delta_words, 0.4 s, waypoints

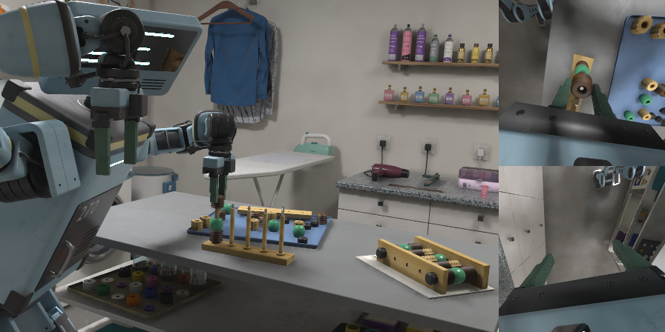R -211 145 911, 0 100 0, 14 0 99, 110. L -76 342 1585, 0 100 0, 43 0 90, 38. Base. Camera 1338, 1 15 99, 100 -4 0

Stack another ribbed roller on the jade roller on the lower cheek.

R right 0 L down 31 close 13 B500500500
